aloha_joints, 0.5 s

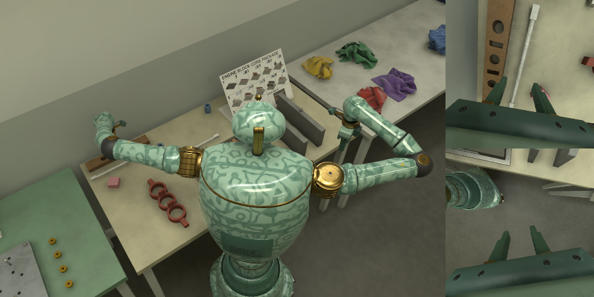R joints 106 75 -81 129 149 -129 33, 349 -326 1108, 0 -2 -100, 93 -36 1, 42. L joints 52 90 -70 61 125 -82 -52, 302 722 911, 0 1 -100, -70 -72 0, 52. Torso joints 348. Base. Camera -687 -74 2221, 63 16 -76, 20 -98 -4
[0.905, 1.573, -1.214, 1.063, 2.185, -1.426, -0.909, 0.47, 1.844, 1.315, -1.419, 2.251, 2.598, -2.256, 0.573, 0.38, 0.348, 0.000, 0.000, 0.000]

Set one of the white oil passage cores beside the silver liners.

[0.850, 1.507, -1.247, 0.986, 2.200, -1.321, -0.989, 0.47, 1.844, 1.316, -1.419, 2.251, 2.598, -2.256, 0.573, 0.38, 0.348, 0.000, 0.000, -0.001]
